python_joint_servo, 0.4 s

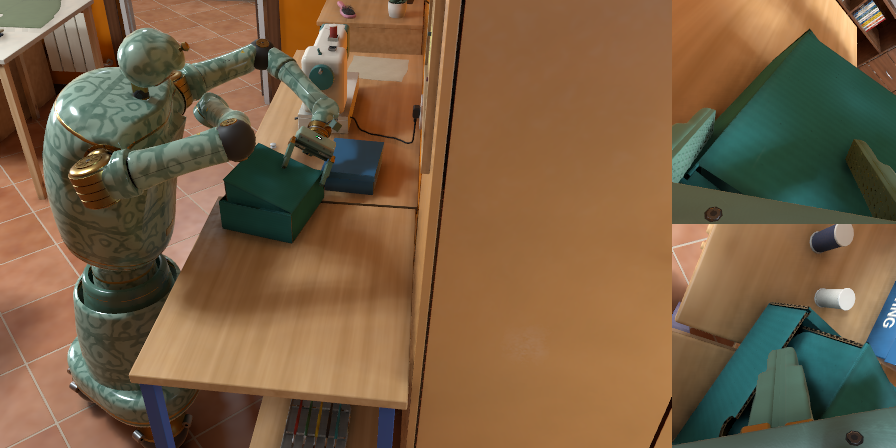R joints 122 -12 -94 113 -134 88 -26, 355 171 112, 32 34 -88, 67 57 46, 0. L joints 121 52 -120 98 -34 63 103, 520 134 106, -18 -85 -50, -86 -11 50, 106. Torso joints 161. Base. Camera 806 -1396 1026, -10 81 -58, 99 13 0
right.servo_j([2.131, -0.204, -1.639, 1.980, -2.333, 1.534, -0.457])
right.gripper.move(0.000)
left.servo_j([2.109, 0.907, -2.102, 1.709, -0.592, 1.095, 1.804])
left.gripper.move(0.106)
torso.move(0.161)
base.move(0.000, 0.000, 0.000)

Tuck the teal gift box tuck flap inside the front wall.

right.servo_j([2.136, -0.207, -1.637, 1.989, -2.333, 1.542, -0.449])
right.gripper.move(0.002)
left.servo_j([2.103, 0.907, -2.100, 1.707, -0.592, 1.102, 1.796])
left.gripper.move(0.105)
